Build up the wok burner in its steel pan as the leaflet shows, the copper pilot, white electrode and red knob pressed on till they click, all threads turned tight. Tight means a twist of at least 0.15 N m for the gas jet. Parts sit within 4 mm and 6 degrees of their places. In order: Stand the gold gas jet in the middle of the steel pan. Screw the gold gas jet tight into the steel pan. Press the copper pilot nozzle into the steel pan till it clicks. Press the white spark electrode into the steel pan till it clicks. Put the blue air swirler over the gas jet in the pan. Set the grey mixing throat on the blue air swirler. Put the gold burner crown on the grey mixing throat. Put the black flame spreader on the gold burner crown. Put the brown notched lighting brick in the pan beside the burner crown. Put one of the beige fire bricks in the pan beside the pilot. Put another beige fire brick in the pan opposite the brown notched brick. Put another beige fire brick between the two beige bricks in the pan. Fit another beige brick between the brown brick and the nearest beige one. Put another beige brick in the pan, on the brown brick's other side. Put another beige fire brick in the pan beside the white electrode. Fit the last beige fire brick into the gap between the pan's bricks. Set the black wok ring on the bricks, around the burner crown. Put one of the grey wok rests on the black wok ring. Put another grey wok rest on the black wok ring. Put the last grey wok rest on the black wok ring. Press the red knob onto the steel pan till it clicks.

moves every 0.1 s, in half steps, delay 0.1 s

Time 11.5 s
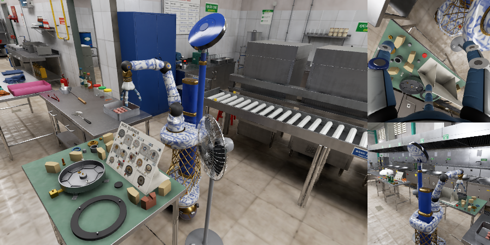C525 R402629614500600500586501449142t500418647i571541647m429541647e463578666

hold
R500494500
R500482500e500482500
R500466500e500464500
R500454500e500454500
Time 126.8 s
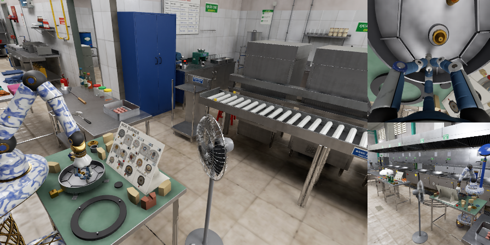C525 R367696483503600501580497559008t500489645i510506646m489506646e327562491

R500502500t500499499i501501499m499501499
Rt500498499i501501499m499501499
Rt500494500i505503500m495503500
Rt500493502i506503501
Rt500496502m496502501
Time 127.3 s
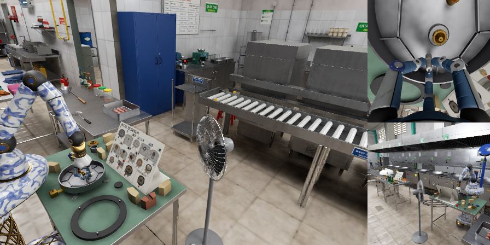C525 R367697483503600501580497559015t500484645i513508645m487508645e327562491

Ri502501501
R500496500
R498480500t500499500
R495458507
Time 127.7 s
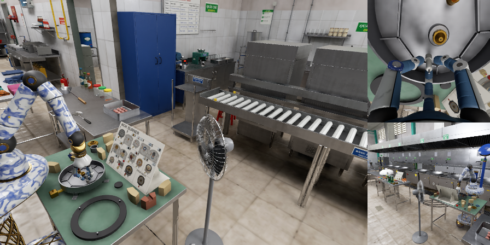C525 R367696483503600501580497559024t500480647i518510647m483510646e327562491

R481438527500502500500
R467434551500504500500t500497500i502501500m497502500
R448456578498508502500t500492500i507504500m492504500
R435480598498510502500t500487500i512507500m488507500
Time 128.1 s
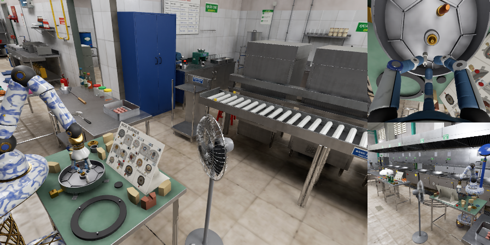C525 R364685489503600501581496558026t500479647i518510647m482510646e315556490

R430496608500508502500t500484500i515509500m486508500
R430498608500508502500t500485500i515508500m486508500
R428500609500508502500t500490500
R428500609502508502500
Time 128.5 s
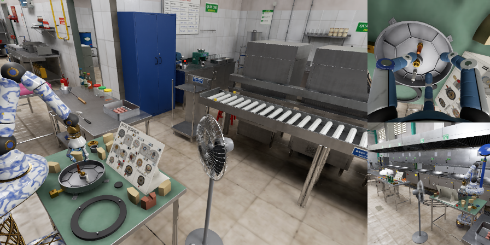C525 R350682510503600500585498553061t500461647i533519647m467519646e301555495

R428500609503510504500e447514538
R428500609503510504500
R426500611500508502500
R428500611500508502500
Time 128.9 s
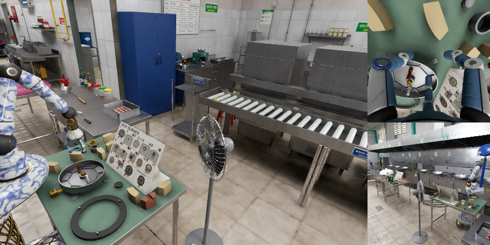C525 R335682533502600500588499547071t500456647i538522647m462522646e290558503

R428500611502508502500
R428500611502510502500
R430508608502510502500
R435522602502508502500
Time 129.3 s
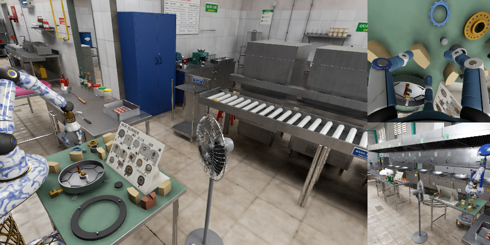C525 R321682553501600499591499542072t500456647i538522647m462522646e279564512

R450550579502506502500
R467572551e485558553
R485570526502502502500
R495550509
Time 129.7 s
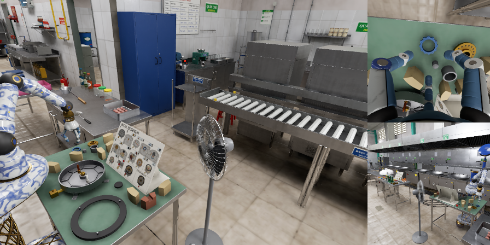C525 R308692572501600499593500537072t500456647i538522647m462522646e273575523

R500526500
R502508500
hold
hold
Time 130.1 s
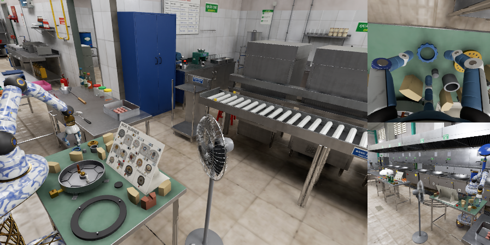C525 R307699573500600500593500536072t500456647i538522647m462522646e273579526

hold
R498512498
R497528496
R498546498
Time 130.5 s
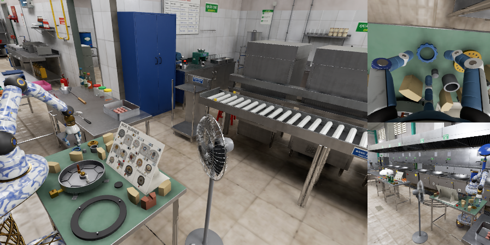C525 R307699573500600500593500536072t500456647i538522647m462522646e273579526

R498554498
R498544498
R500528498
R500512500
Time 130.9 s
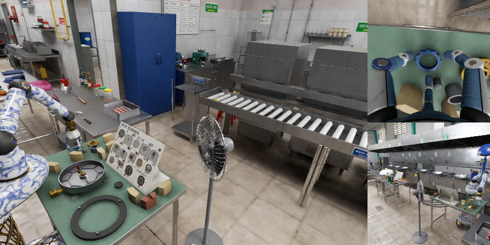C525 R307709573500600500593500536072t500456647i538522647m462522646e275585530

R500504500
R500502500
Ri500501500
Rt500503500i498499500m502499500
Rt500505500i496498500m504498500
R500500500
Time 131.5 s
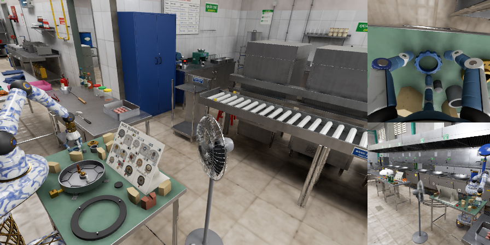C525 R307711573500600500593500536070t500457647i538521646m463522646e275585531

Rt500505500i496498500m504498500
Rt500505500i496498500m504498500
Rt500505500i496498500m504498500
Rt500505500i496498500m504498500
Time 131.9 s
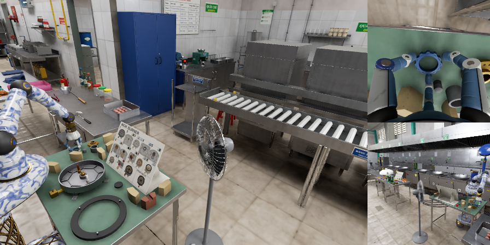C525 R306711573500600500593500536060t500463647i533519647m467519646e275585531

Rt500501500i496498500m499500500
Rt500502500i498499500m502499500
Rt500506498i493496498m507496498
Rt500511497i489494497m512493497
Rt500511497i488493496m513492496
Ri488493496
R500496500i489493497m511493497
R502482500t500508498i491495498m509494498
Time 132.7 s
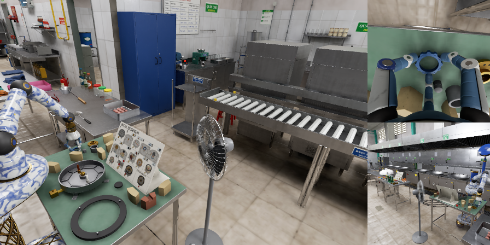C525 R307711573500600500593500536055t500466646i531518646m469518646e275585531

R502460498t500507498i492495498m508495498
R506428487500498500500t500506498i492496498
R513402476500496500500i493496498m507496498
R528402454500494500500
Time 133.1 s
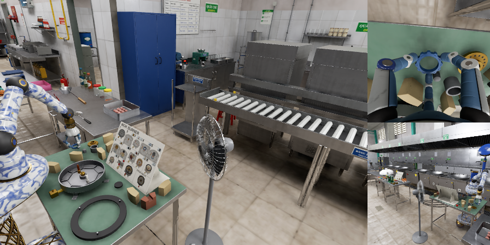C525 R308700571500600500593500537055t500465646i531518646m469518646e274580527

R539416432498492500500t500505499i494496498m506496498e512434438
R551444414498488500500
R558468403498486500500
R563486399498486500500
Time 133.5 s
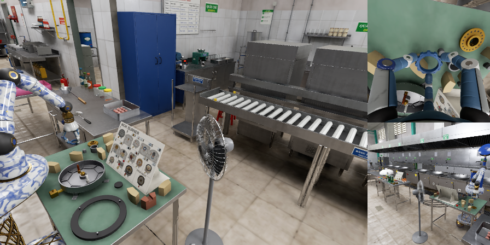C525 R315685559500600501590500543055t500465646i531518646m469518646e278565514

R565496396498486500500
R563500397498486498500i495497499m506497499
R562500395498486498500
R563500397498486500500
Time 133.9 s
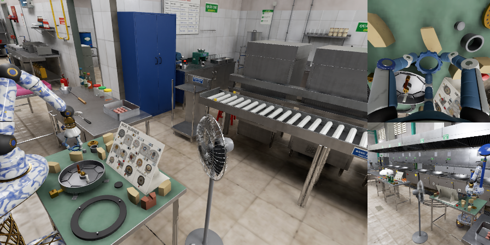C525 R330684535500600501585499553056t500465647i531518646m469518646e288558504

R565500396498486500500
R565500396498486498500
R563500397498486498500
R561500397498486498500e543498476
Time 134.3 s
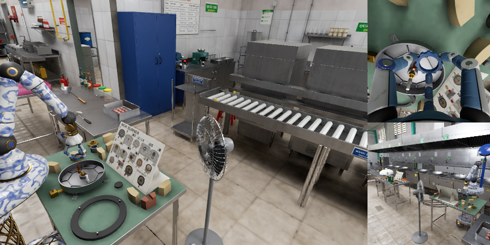C525 R343684514500600501579499562056t500465647i531518646m469519646e299554496

R560504403498486500500
R550514421498488500500
R536526441498492498500
R520534467
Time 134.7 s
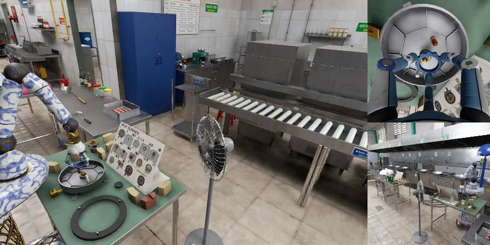C525 R355685495499600501573500569056t500465647i531518646m469519646e309554491

R508532487
R502520498
hold
hold
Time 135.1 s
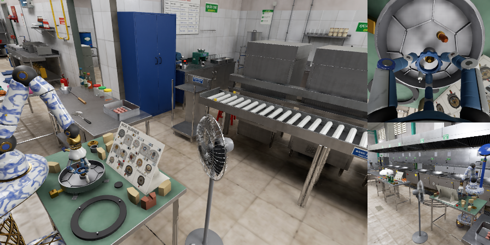C525 R356691493500600500572500569056t500465647i531518646m469519646e316557493

hold
hold
R502510500
R502522502500500502500
R502536502
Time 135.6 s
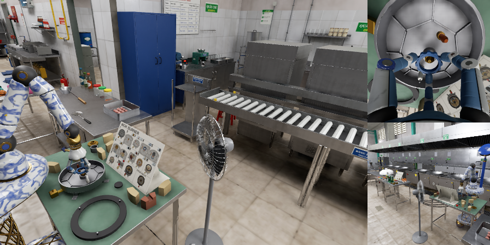C525 R356692493500600500572500569056t500465647i531518646m469519646e317558493

R502542500
R502538500
R500528500
R500518500
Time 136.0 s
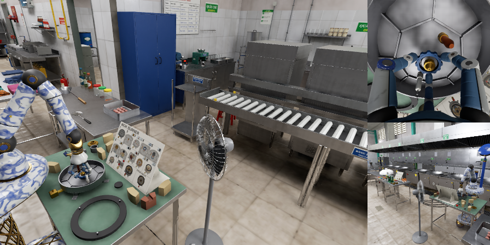C525 R357700493499600500572501569056t500465647i531518646m469519646e325562495

R500514500
hold
hold
Rt500504499i495498499m504497499
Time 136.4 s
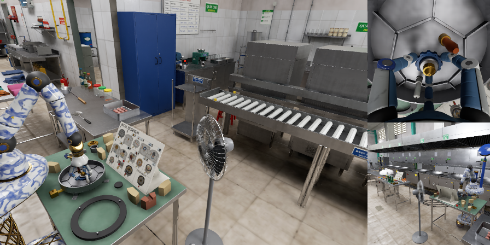C525 R357703493499600500572500569055t500465647i531518646m469518646e328564495

Rt500501500i498499500m501499500
Rt500499500i501500500m499500500
R500500500t500499500i501501500m499501500
Rt500498500i502501500m498501500
Rt500498500i502501500m498501500
Rt500496500i504502500m496502500
Ri504502500m496502500
Ri504502500m496502500
R500492500i502501500m497502500
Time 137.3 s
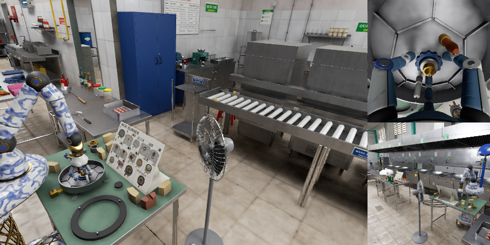C525 R357703493499600500572500569064t500460647i535520646m466520646e328564495

R500472500i501500500
R497446510t500499500i499499500m501500500
R492420531
R488412560t500499500i499500500
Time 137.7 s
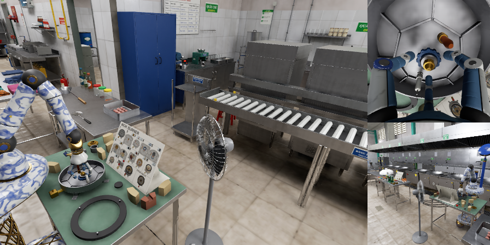C525 R357697494499600501572500569069t500459647i537521646m463522646e322561495

R482434591
R479464614e442502534
R479486626e457516552
R477496630
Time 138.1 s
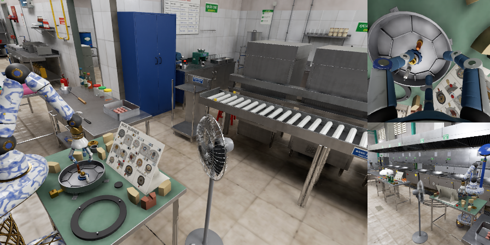C525 R353683511500600500572500569068t500458647i536521646m464522646e305556497

R475498631
R475500629
R475500629
R477500630
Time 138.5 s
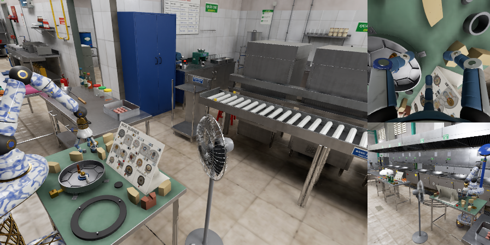C525 R348683538500600499572501569068t500458647i536521646m464521646e299562509

R477500630
R477512616
R484536591e491554552
R490552560
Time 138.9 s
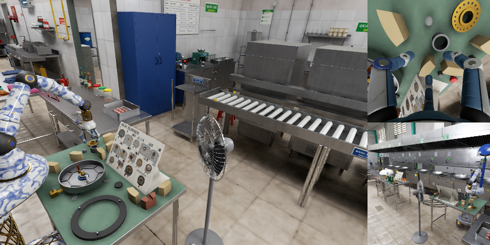C525 R343684564500600499572501569068t500458647i536521646m464521646e295572521

R496552529
R501538508
R502518500502500498500
hold
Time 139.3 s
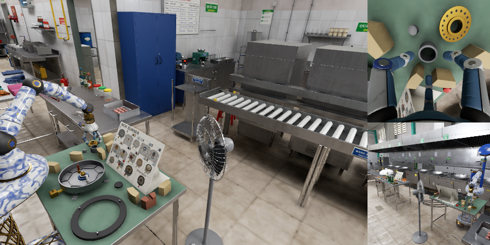C525 R342693572499600499572501569068t500458647i536521646m464521646e296580528

hold
R500500500
hold
hold
hold
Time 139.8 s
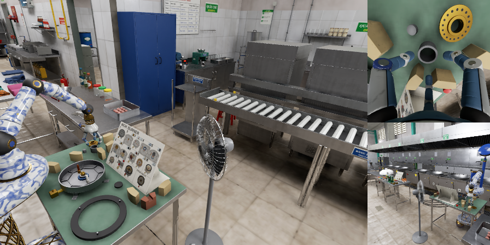C525 R342694572500600500572500569068t500458647i536521646m464521646e295580528

R498512498
R494524497
R494542499
R498550498
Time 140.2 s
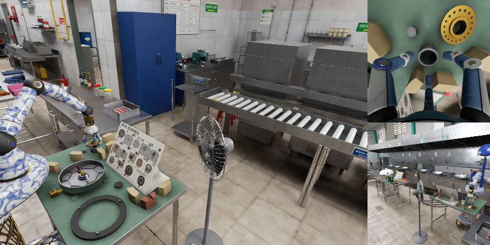C525 R341698572500600500572500569068t500458647i536521646m464521646e295581529

R500544500
R500528500t500503500i498499500m502498500
R500514500t500505500i496498500m504497500
Rt500505500i496498500
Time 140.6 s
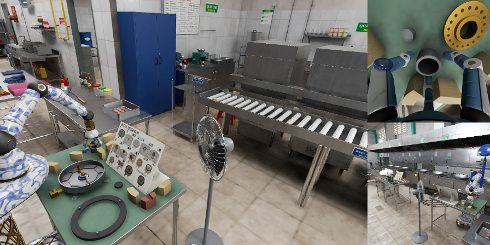C525 R341706572500600499572500569065t500460647i535520647m465521646e297586532

R500502498t500505500i496498500m504498500
Rt500505500i496497500m504498500
R500500500t500505500i496497500m504498500
Rt500505500i496498500m504498500
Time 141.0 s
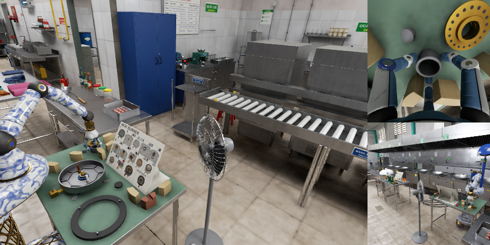C525 R341706572500600500572500569054t500466647i530517647m470518646e297586532

Rt500500499i496498500m504498500
Rt500503499i497498499m503498499
Rt500508497i492495497m508495497
Rt500513496i487492495m513492495
Ri486492495m513492495
hold
